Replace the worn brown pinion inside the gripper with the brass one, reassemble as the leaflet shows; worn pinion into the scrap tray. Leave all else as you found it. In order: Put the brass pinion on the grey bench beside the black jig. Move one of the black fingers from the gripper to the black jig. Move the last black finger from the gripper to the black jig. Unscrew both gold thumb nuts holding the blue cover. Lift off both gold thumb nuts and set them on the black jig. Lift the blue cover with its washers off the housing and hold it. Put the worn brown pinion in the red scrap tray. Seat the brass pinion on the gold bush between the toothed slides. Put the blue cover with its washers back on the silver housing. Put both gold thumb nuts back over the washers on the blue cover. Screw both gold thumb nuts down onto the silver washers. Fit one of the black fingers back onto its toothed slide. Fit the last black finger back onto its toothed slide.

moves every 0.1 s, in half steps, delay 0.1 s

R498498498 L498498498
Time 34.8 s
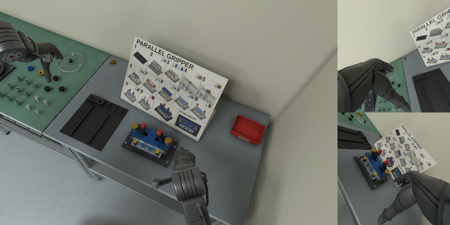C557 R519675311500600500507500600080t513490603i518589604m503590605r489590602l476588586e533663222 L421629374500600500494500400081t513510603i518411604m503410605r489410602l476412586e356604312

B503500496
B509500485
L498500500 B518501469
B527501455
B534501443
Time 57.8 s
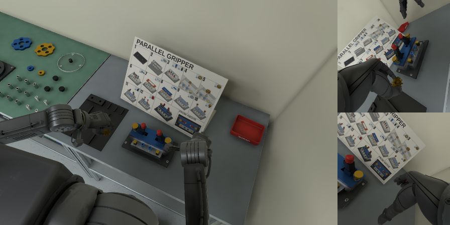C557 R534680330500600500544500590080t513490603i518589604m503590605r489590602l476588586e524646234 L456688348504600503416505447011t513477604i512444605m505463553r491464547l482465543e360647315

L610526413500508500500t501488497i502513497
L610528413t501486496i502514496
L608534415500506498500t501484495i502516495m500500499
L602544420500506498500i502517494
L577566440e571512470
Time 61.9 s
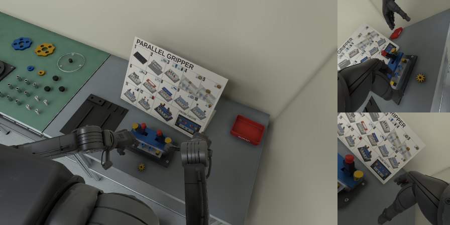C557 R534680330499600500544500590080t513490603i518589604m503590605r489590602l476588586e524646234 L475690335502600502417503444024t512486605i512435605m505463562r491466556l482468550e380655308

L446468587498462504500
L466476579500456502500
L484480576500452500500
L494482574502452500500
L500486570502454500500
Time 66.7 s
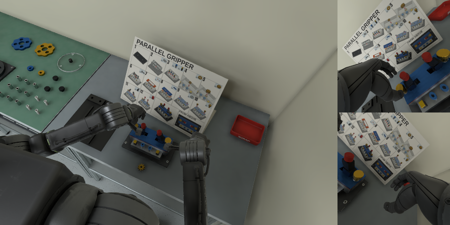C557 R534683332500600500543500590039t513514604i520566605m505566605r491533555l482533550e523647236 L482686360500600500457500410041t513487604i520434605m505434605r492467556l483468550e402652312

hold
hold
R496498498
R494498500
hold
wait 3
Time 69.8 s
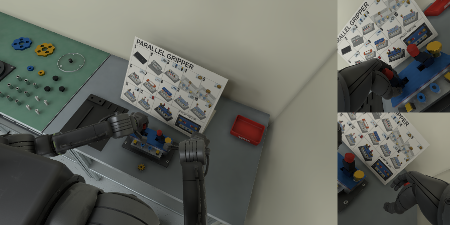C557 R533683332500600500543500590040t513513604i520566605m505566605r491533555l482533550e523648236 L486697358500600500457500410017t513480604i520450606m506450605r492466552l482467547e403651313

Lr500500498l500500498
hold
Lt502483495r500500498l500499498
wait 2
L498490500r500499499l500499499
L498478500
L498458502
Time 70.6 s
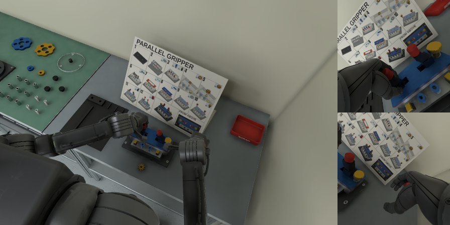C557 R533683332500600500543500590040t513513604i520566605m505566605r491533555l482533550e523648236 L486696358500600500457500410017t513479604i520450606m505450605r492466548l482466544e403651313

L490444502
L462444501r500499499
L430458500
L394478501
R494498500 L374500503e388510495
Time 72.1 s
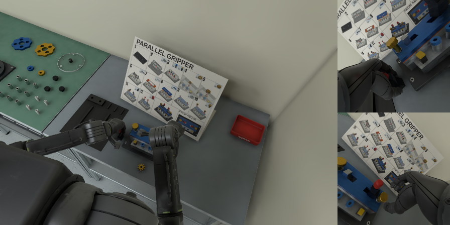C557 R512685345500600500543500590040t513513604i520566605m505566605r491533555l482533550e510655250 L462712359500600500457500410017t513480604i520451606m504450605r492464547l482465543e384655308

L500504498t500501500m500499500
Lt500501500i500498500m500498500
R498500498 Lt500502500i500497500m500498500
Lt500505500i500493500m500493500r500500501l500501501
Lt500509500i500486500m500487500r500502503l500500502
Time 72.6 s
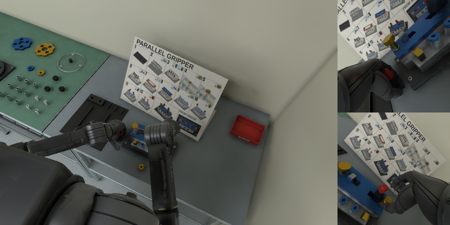C557 R510685346500600500543500590040t513513604i520566605m505566605r491533555l482533550e509655251 L463713359500600500457500410022t513483604i520448606m504448605r492464547l482465543e384655308

Lt500507500i500487500m500487500r500501505l500501504
Lt500502500r500501503l500501502
Lt500498500m501497500r500500502l501502503
Lt500498500r500500502l501501503
R500500498 Ll501501503
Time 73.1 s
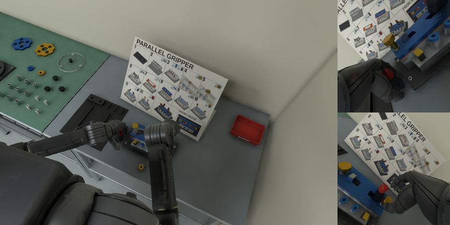C557 R510685346500600500543500590040t513513604i520566605m505566605r491533555l482533550e509655251 L463713358500600500457500410043t513489605i520433606m505434605r492466552l482467547e384655308

Lr500500502
Lr500500502l500500501
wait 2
R496506500t500501500m500499500 L498488500
R490514502t500506500i500497500m500497500l501500499 L498474500
R484528506t500502500i500498500m500498500l501500500 L498450500e488496512
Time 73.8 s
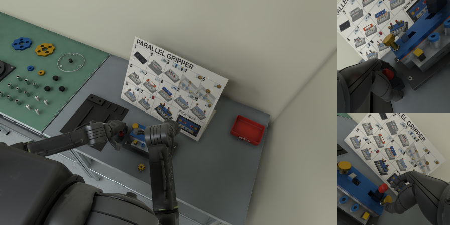C557 R510686346500600500543500590040t513513604i520566605m505566605r491533555l482533550e509655251 L463713359500600500457500410042t513488604i520433606m505434605r492466555l482467550e384655308

R478538509t500503500i500498500m500498500 L498426498e486494516
R480542508t500509498i500495499m500495498r500501498l500500499 L498410498
R482540506t500502500i500498500m500498500r500501500l500500501 L498404498
R490534502t500498500m500500501r500500501l500500501 L498420498
R496526500t500496501i500499500m500499501l500500501 L500440498
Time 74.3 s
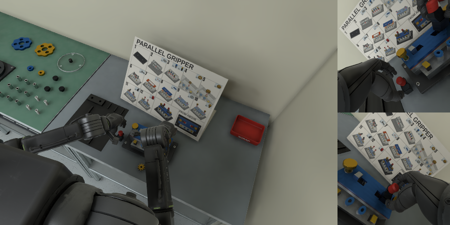C557 R507693348500600500543500590026t513521603i520561605m505560604r492534554l482533549e506656252 L462699359500600500457500409042t513488604i520433606m506434605r492466555l482467550e381654310

R498518500i500495500m500495500 L500466498
L500482498
Rt500499500i500496500m500495500
Ri500496500m500495500
Ri500496500m500495500
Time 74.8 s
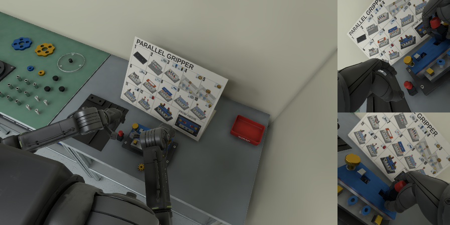C557 R507696348500600500543500590026t513517604i520557605m505556605r492534556l482533550e505656252 L462692359500600500457500410042t513488604i520433606m506434605r492466555l482467550e381654311

Ri500496500m500495500
Ri500495500m500495500
Ri500495500m500500499
Ri500497500m500501499
Rt500506500i500498499m500497499r500500499l500500499
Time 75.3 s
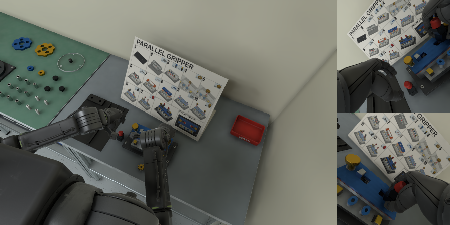C557 R507696348500600500543500590022t513517604i520551606m505551606r492534556l482533550e505656252 L462692359500600500457500410042t513488604i520433606m506434605r492466555l482467550e381654311

Rt501512498i499496498m500493498r500500498l500500498
Rt501518496i498493497m500490497r500500497l501500498
Ri498492497m499490496l501501498
Rt501517496i499490497m499489496r500500498l501501498
Rr500500498l501500498
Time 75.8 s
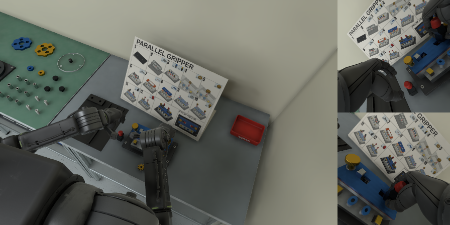C557 R507697348500600500543500590017t513520604i519550605m506550605r492534553l482533548e505656252 L462692359500600500457500410042t513488604i520433606m506434605r492466555l482467550e381654311

Rr500500498l500500498
Rt501517495i498491497r500500498l500500498
hold
Rr500500498l500500498
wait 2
R498490496m499489495r500501499l500501499 L500494498500508500500
R498478496 L500490498500518500500
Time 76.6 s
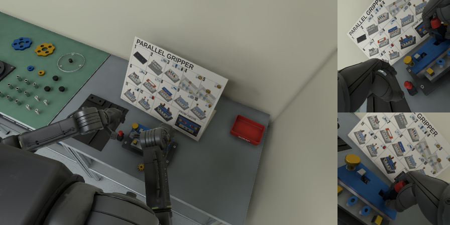C557 R507696348500600500543500590017t513520604i520550605m505550606r492533549l482533544e505656252 L462692359500600500457500410042t513488604i520433606m506434605r492466555l482467550e381654311

R500458494 L500480498500536498500
R504444490 L500472498500552498500t500497500i500503500m500503500
R523446471r500501499l500501499 L504470500500568498500i500502500m500501500
R545458447 L510476500500578500500t500491499i500505499m500504499r500500499l500500499
R570478422 L518484500500584500500t500496500m500503500r500500501l500499500
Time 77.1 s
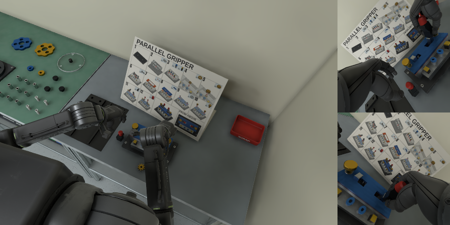C557 R507689347500600501543499590017t513520604i520550605m504549606r492535548l482535543e506656251 L463688359500600500437500423039t513487605i520435606m505435605r492466555l482467550e377651317

R584500406 L524490501500586500500t500494499i500504499m500504499r499500500
R574540418 L526494501500588498500t500501500i500501500m500501500r500500501l500500501
R553580439 L526496501500588498500
R529608465498500500500 L524498503500588498500
R512614482t498518495i499492497r499501499 L524498505498588498500
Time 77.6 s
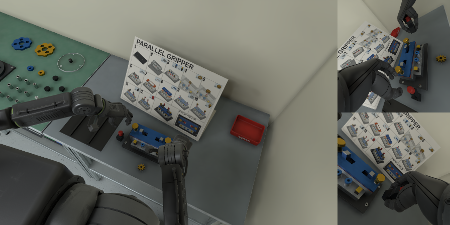C557 R521692332500600501543500590017t514520604i520549605m504549606r492535547l481535543e514651236 L468687359499600500404499470030t513482604i520439605m505439605r492466556l482467550e374642330

R502598492 L524498505498588498500
R498574496 L526498503498588500500
R498550496 L528496503500588498500
R498534496t499514497i499495498m500492496 L530496501500586498500
R498522498t500505499i500498499m500497499 L528496501500586498500
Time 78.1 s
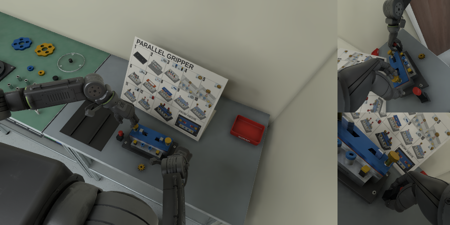C557 R522710330500600500543500590017t513520604i520549605m504549606r491536547l481535542e511652235 L472687360499600500404499529031t513483604i520439605m505439605r492466556l482467550e383634341

Rt500499500i500501500m500501500 L528498499500586500500e601452528
Rt500499500i500502500 L526498501500584500500e605442529
Rt500499500i500502500m500502500e508498502 L524498503500576500500e605438525
Rt500498500i500503500m500502500 L518496502500560500500e588448512
Rt500495499i500507500m500507499r500499501l500500501 L512496502500542500500e566460504
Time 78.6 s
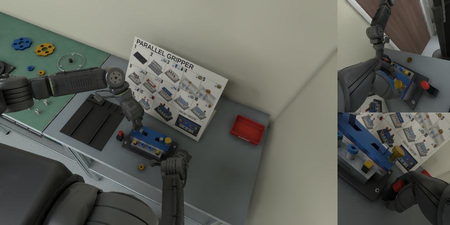C557 R522713330500600500543500590021t513517605i520551605m504551606r491536547l481535542e510653236 L478687360500600500436500577031t513483604i520439605m505439605r492466556l482467550e402625346

Rt500491499i500513500m500514499r501497503l501498502 L504496500502526500500
R498498498t500493500i500513500m500514500r500500504l500499503
Rt500498500m501509500r500499503l500499504
Rt500502501r500500505 L498498498
hold
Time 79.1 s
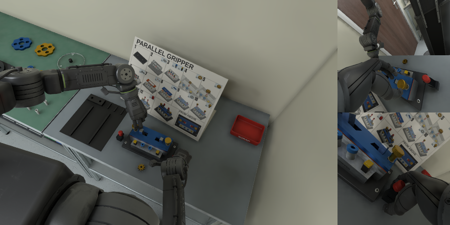C557 R522713330500600500543500590044t513509604i520566605m505566605r491535550l481534546e511652236 L480687360500600500452500588031t513483604i520439605m505439605r492466556l482467550e411620347

Rr500500504l501499503
R498496498r500500502
R498486498
R498470498
R498440498
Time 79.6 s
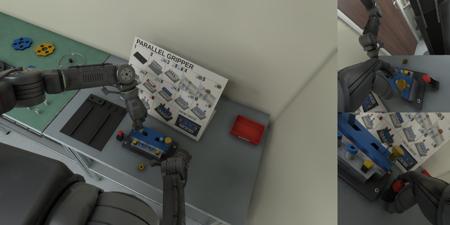C557 R523713330500600500543500590042t513512605i520567605m505567605r492534555l482533550e511652235 L480687360500600500452500588031t513483604i520439605m505439605r492466556l482467550e411620347

R498410500
R496384502
R490374508500502500500t500503500i500497500m500497500
R473396531500512500500t500505500i500495500m500495500
R455430559500526500500t500502499i500499500m500499500
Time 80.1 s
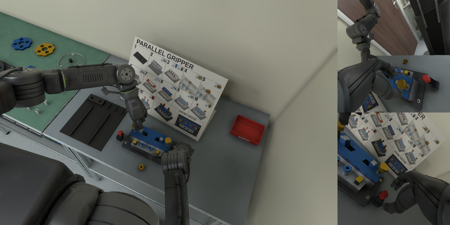C557 R522696331500600500543500590041t513512605i520566605m505566605r492534555l482533550e514651234 L480687360500600500452500588031t513483604i520439605m505439605r492466556l482467550e411620347

R444466575500532500500t500510498i499496499m500496499r500500499l500500499 L496504498
R444488573500532500500t500502500i500499500m500499500r500500501l500500501 L494512498
R459506553500522500500t500509499i500495500m500495499r500500499l500500499 L494520496e508500496
R473518531500514500500t500497501i500500501m500500501r500500501l500500501 L496524494e512500496
R488522514 L498522494500498500500e512500496
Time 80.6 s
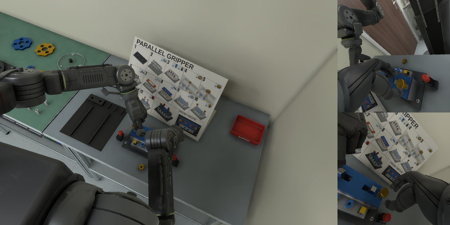C557 R514688343500600500558500581028t513520604i520561605m505561605r492534555l482533550e504656249 L480688360500600500452500588031t513483604i520439605m505439605r492466556l482467550e411621347

R494522504 L500518496
R498516500 L498512498
R498510498t500503500i500496500m500496500 Lt500498500i500502500m500502500
R498506498t500506500i500494500m500494500 L496504500t500496500i500504500m500504500
Ri500494500m500494500 L498502498i500504500m500504500
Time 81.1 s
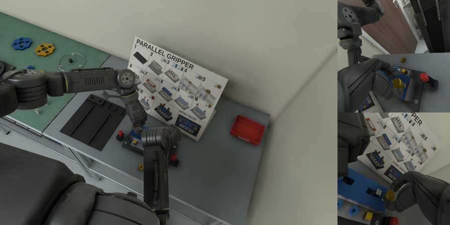C557 R513692345500600500561500580030t513518605i520561606m505561606r492534556l482533550e502657251 L480692360500600500451500587031t513482604i520439605m505439605r492466556l482467550e413621346

R498502498t500505500i500494500m500494500 Lt500497500i500504500m500504500
Rt500500499i500494500m500494500 Lt500497500i500504500m500504500
Rt500505499i500497499m500497499r500500499 Lt500501500i500504500m500504500
Rt501514496i499494498m500494497r500500498l501500498 Li500504500m500505500
Rt502523493i499491496m499491495r500500497 Lt500495499i500501499m500501499
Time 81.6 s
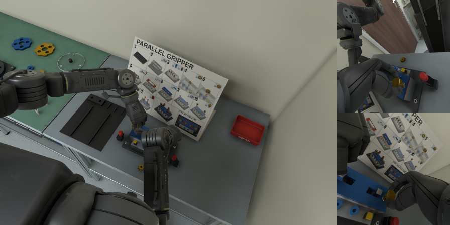C557 R513693345500600500561500580021t513521605i520554606m505554606r492534556l482533550e502657250 L480693360500600500451500587022t513479604i520445605m506445605r492466556l482467550e413621346

Rt502524492i498489496m499490495 Lt501485497i499504499m499504498r500500498l500500498
R498498500500494500500i498488496m499489495r500500498l501500498 L496500500500496500500t502477493i498508497m499508496l501500498
R498498500500468500500r500500498 L498498500500470500500i498509497m499509496r500500497
R500498498500436500500r500500498l500500498e586476482 L498498498500436500500t502479493i499511497m500511496l501500498
R498498498502400500500r500500498l500500498 L498498498500400500500i499511497r500500498
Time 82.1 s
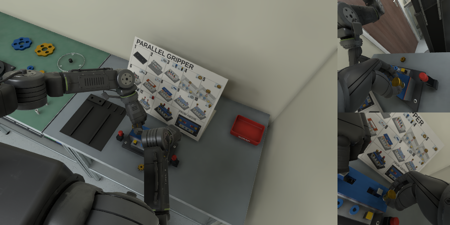C557 R512693345500600500557501582018t513523604i520554605m504554605r492534552l483533547e503657250 L480693360500600500448500586019t513477604i520446605m505445605r492466554l483467549e412622346

R498498498502374500500 L498500498500374498500r500500498l500500498
R498500498500362500500r500500498l500500498 L496500498500362498500r500500498l500500498
R500498498500362502500 L496500498498360496500
R500498498500362502500r500500498l500501498 L496498496498362494500r500500498l500500498
R502498498500362502500 L498498496498362492500
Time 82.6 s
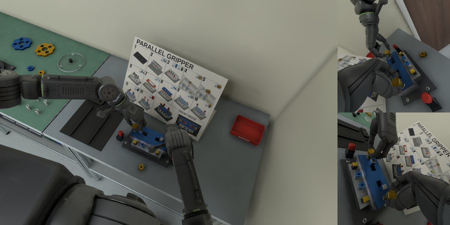C557 R512693345501600499482501598018t512523604i519554605m504554605r492534550l482533544e531645250 L480693360497600501403497524018t512477604i520446605m505446605r492466551l482467546e391624349

R502498498500360502500 L498498496500358494500r500500498l500499498
R502498498502356504500r500501499l500501499e520470598 L498498498502354494500
R500498498502362504500e503478606 L498498500504358496500
R498498498502374506500e501470610 L498498500504370498500t506480493r499499499l500499499
R500498500500406504500e504466590 L496498500504402500500
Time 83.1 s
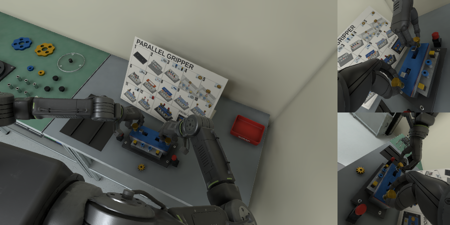C557 R512693345502600499410502543018t514523604i520554605m504554605r492534548l482535543e543634265 L480693360499600498424499436018t511476604i520446605m505445605r492466548l482466543e387638337

R500498500500444502500m501490496r499501499
L496498498502472500500
R498498498500490500500 Lr500499499
L498498498
hold
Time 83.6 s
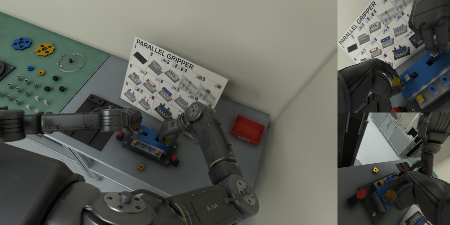C557 R512693345500600500400500503018t514523604i520554605m506554605r491535547l482535543e544630276 L480693360500600500457500410018t513476604i521446605m505445605r491465547l482465543e393644330

Lt503481493m499510497r500499500
Lt503483495i498508498m499512495
Lt502495500i498496502m499515489r500500501
Lt501511502i497480502m500520474r500501503l500500501
Rt500522492m499490496r500501500 Lt499526501i495470500m500517465l500501502
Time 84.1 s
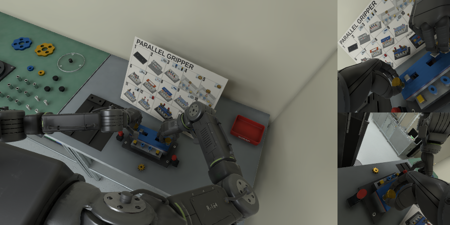C557 R512693345500600500400500502018t514523604i520554605m506554605r491535547l482535543e544630276 L480693360500600500458500409019t514477604i520445606m504446605r492464547l482465543e394644330

Lt498529499i496472497m501516465r500500505l501502505
Lt499522497i495484496m502512470r500501503l500501504
Lt500512497m501501490r500500502
Lm500500496r500500502l500500501
Lm500500498r500500502l500500501
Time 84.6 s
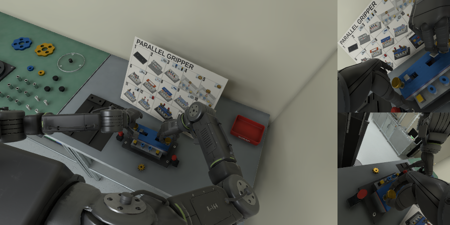C557 R512693345500600500400500502018t512524604i520554605m505555605r491536547l482535543e544630276 L480692359500600500458500409058t513508604i513412604m505464564r492466552l482467547e394644330

Rt501519494m500492497 Ll500500501
Rt501514497i499497500m500490494 Lr500500501l500500501
Rt500497501i498512502m499481482r500500501l500500501 Ll501500501
Rt500480502i496526501m499479467 Lr500501501l501500501
Rt499469499i495528499m500484463r500497505l500499503
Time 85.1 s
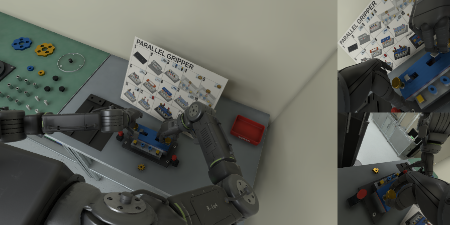C557 R512693345500600500400500502024t512520605i519561607m504553601r491536548l482535543e544630276 L480692360500600500458500409061t513511603i512411604m505464562r492465555l482467549e394644330

Rt500473498i496520497m501486466r500499505l501498506 Ll500500501
Rt501484497i497511497m501498486r500499504
Rt501493498i498506498m500499495
Rm500500497r500500502
Rl500500501
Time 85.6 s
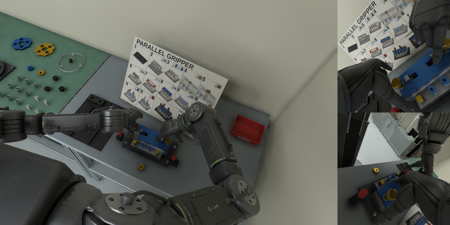C557 R513693344500600500400500502060t513490603i513588604m505537564r491534553l482533549e544630276 L480692360500600500458500409061t513511603i512411604m505464562r492466555l482467550e394644330

Rr500500502
R498498500500504500500t500510501i500495501 L498498500500504500500t500495502i500510502
R498496498500512500500t500515501i500489501e508492496 L498496498500512500500t500489502i500516502
R498494498500528500500t500515501i500489501 L498494498500528500500t500489501i500516501
R498494498500548498500t500513500i500488500 L498494498500548500500t499488500i500511500
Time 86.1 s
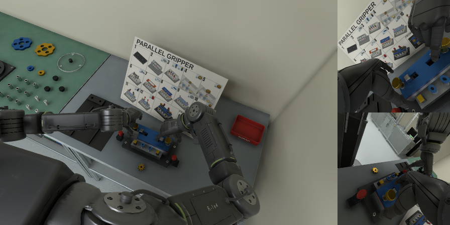C557 R512693345500600500400500506045t513501604i513580605m505537563r491534555l482533550e544630276 L480692360500600500455500411047t513504605i512424606m505464562r492466555l482467550e393643330

R496492498500570500500t500514500i500487500 L498492498500572500500t499490500i500511500
R498492498500592500500t500512500i500487500 L496492498500594498500t500489500i500510500
R498494498500612500500t500505500i500489500 L496494498500614498500t500489500i500505500
R498494498502628500500t500501500i500495500 L496494498500630498500t500491500i500504500
R496496498502636500500t500501500i500497500 L496496500500636498500t500501500i500504500
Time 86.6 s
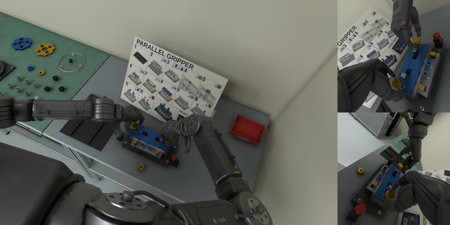C557 R513692345501600498418502557021t513516605i513562605m505537563r491534555l482533550e548628266 L480692359499600500414499449024t512487605i513437606m505464562r492466555l482467550e387637338

R492494500504638502500t500501500i500498500 L496494506500638498500t501496499i501510498m500500499r500500499l500500499
R494494500506638500500t500499500i499500500 L496494510500636498500t500497500i500501500m500499500r500500501l501500500
R496496502506638500500t500502500i500498500 L500492508498634496500t500493499i500505499m500500499r500499500
R500498500506636498500t500509498i501491498m500500498r500500499l500500499 L500494502496630494500t500498500i500497500m500500501r500500501l500500501
R502500500504626498500t500501500i500499500m500499500r500500501l500500501 L500496498496622494500i500498500
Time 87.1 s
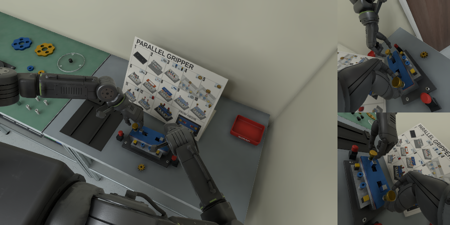C557 R512692345499600498495502600019t513517604i513560605m505537562r491534555l482533550e542636253 L479692360497600501407497538017t513481604i512441605m505463562r492466555l483467550e391623349

R502502498502610496500t500505499i500496499m500500499r500500499l501500500 L500498496496606496500t500498500i500499500
R502504498500586496500t501510498i501491498m500500498r500500498l500501498 L500500496498584498500t500496500
R500504496500562496500t501517496i502484496m500500497l501500498 L500502496498560498500t500496500
R500504496500530498500m500500497r500500498l501500498 L500502496500528500500t500496500
R498504496500492498500t502516496i501486496m500500497r500500498l501500498 L498500496500492500500t500499500
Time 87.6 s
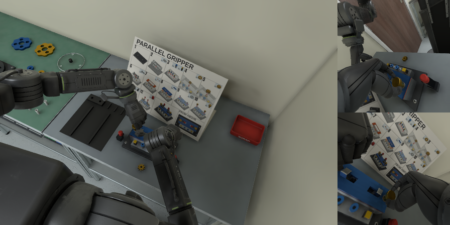C557 R512692345499600500555500583011t512522604i514555605m505536559r492534553l482533548e522650252 L479692360501600500447501585014t513478604i513439605m505463563r492466556l482467550e410622347

R498504498500438498500t503516495i502485495r500500498 L498500498500438502500t500497499i501504499m500500499r500500499l500500499e432508516
R498504498498394498500i502485495m500500497r500500498l500500498 L498500498500394502500t500491498i501510498m500500498r500500498l500500498
R498502498498368498500r500500498l500500498 L498500498500368500500t501484495i502516496m500500497r500500497l501500498
R500502496500360500500 L498498496500358498500t503484495i502516496m500500497l501500498
R502502496500362502500t501515496m500500498r500500498l500500498 L498496496498360494500t503484495m500500497r500500498l501500498e410512500
